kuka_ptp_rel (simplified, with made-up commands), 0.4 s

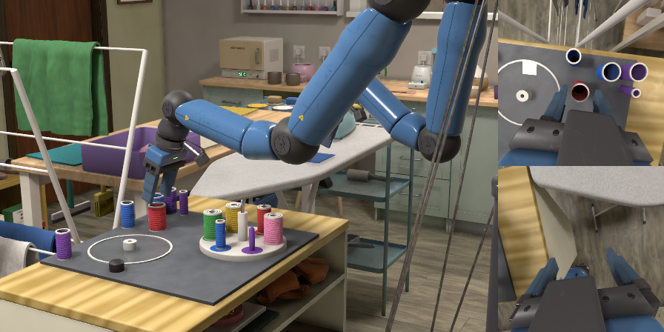R joints 17 2 123 6 -105 -14, 474 -312 143, 35 -1 -94, -1 -100 0, 94. L joints -9 31 72 -1 -83 4, 684 123 97, 34 -3 -94, -9 -100 0, 50. Torso joints 782. Base. Camera -383 1543 604, 48 -84 -24, -87 -50 -1

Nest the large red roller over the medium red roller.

R: PTP_REL {A1 -0.01, A2 -0.06, A3 0.11, A4 0.00, A5 -0.03, A6 0.01}
L: PTP_REL {A1 0.05, A2 -0.35, A3 -3.31, A4 0.01, A5 3.68, A6 0.04}
